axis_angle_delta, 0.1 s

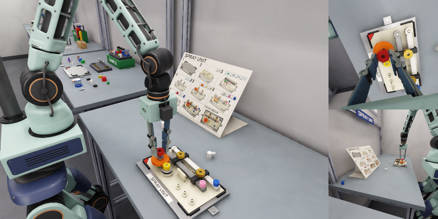R 296 -249 96, 0 0 -100, 100 0 0, 30. Base. Camera 15 -713 525, 48 74 -47, 84 -55 -1

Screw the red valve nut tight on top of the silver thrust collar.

position: 0.1 0.1 -0.4; rotation: -0.13 -0.99 -0.01 0.3; gripper: 0.0
